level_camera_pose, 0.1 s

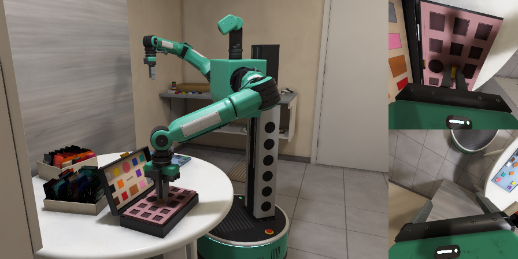R -263 151 1893, 0 100 0, 24 0 -97, 110. L -114 480 932, -2 100 -5, 90 -1 -44, 11. Base. Camera 1258, 0 25 97, 100 1 0
R434538723500600500524500403110 L471620483498600495590499456011 B500500500

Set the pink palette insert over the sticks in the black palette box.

L471621483498600495590500456000
